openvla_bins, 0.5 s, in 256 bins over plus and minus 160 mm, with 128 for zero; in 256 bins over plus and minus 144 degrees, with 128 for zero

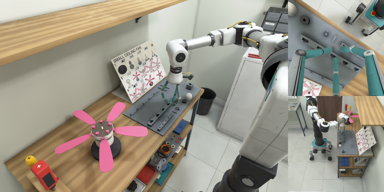R 156 35 1012, 0 79 62, -56 51 -65, 25, tips 0 -19 200, 17 9 199, -17 10 199. Base. Camera 1544, 0 -79 -61

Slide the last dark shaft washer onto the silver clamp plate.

149 137 157 128 129 128 37 128 128 128 128 128 128 128 128 128 128 128 128
